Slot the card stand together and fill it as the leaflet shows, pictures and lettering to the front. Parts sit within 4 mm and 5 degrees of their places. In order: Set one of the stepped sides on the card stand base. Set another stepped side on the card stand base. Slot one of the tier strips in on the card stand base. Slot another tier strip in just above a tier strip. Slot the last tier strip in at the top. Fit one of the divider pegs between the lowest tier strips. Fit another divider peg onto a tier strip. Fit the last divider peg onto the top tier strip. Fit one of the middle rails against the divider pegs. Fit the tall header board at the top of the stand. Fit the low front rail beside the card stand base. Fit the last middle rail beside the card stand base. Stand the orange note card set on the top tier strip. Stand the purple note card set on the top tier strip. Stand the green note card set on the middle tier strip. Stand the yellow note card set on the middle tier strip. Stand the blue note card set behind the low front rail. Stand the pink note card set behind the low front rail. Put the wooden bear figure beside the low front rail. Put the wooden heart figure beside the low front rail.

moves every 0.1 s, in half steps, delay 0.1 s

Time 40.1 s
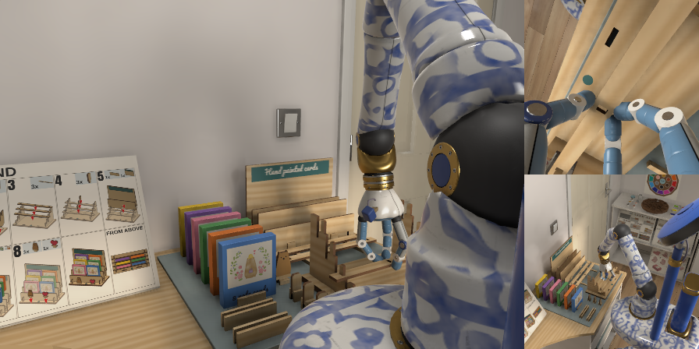C511 R563584424510599488452515586018t500472647i507508642m490507643e548458382

Rt500498499i503501500m497501500
Rt500495499i512505502m489505502
Ri515506503m488506503
Rt500499500i513505503m490505503
Rt500503500m494503502
Rt500504500i504501501
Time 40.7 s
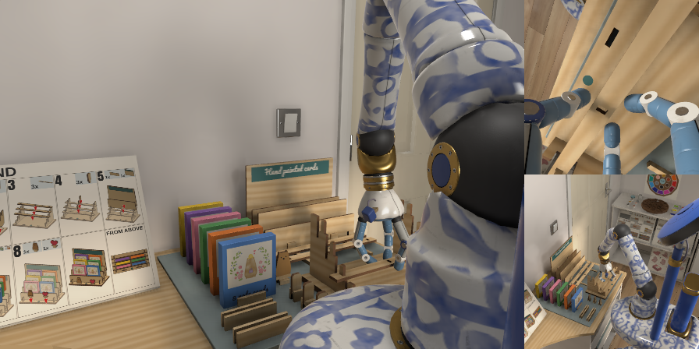C511 R563584424510599488452515586039t500467646i521513645m479513645e548458382

hold
hold
R500478500
R498460504
R490464517502500502500m499500500
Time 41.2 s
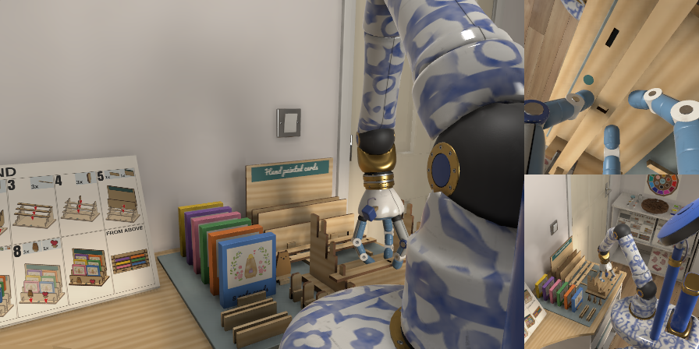C511 R563582424510599489452515586041t500471646i525514646m476514646e548456381

R480478538
R470494561504500504500
R460506579507500505500
R456512585507502507500
R455516589509502507500
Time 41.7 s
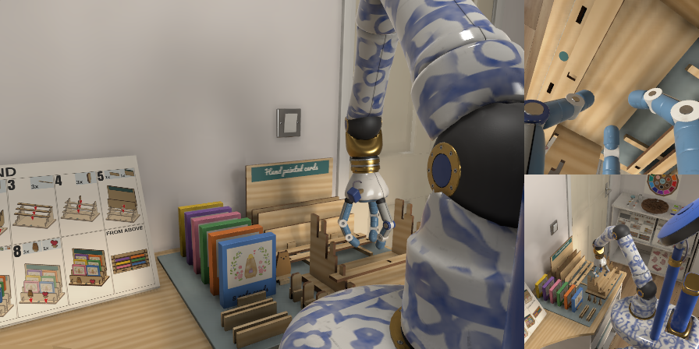C511 R556577436507599492451511587042t500471646i525514646m475514646e547459383

R455520589509500507500
R454520585509500507500
R463516572509500505500
R473512553506500503500
R485506530504502504500
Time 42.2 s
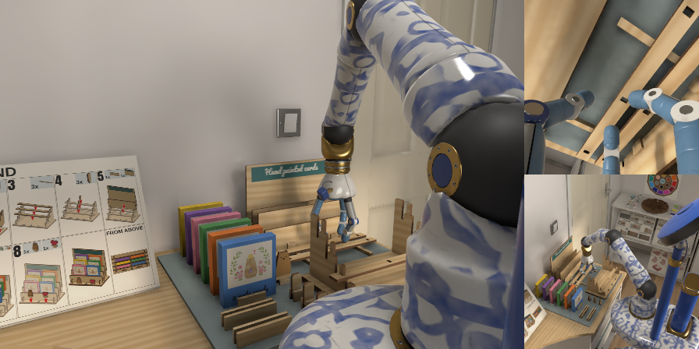C511 R544582459502600497452503587042t500471646i525514646m475514646e544473394

hold
hold
R502500500502500500500
hold
R500504498
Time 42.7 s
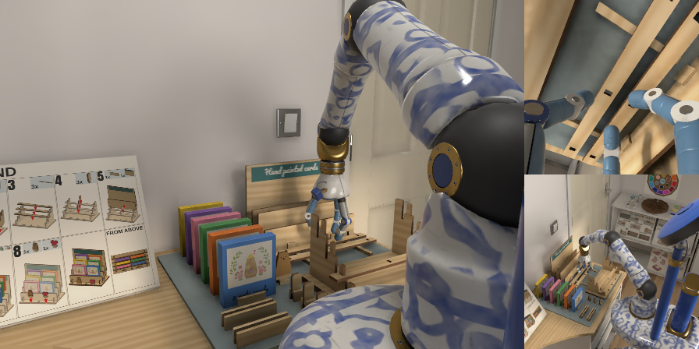C511 R542583463500600499452501588042t500471646i525514646m475514646e544475396

R500520500t500504499i496498499m504498499
R500538500500498500500t500501500i500500501m500500501
R500544500m500500501
R500540500
R500524500
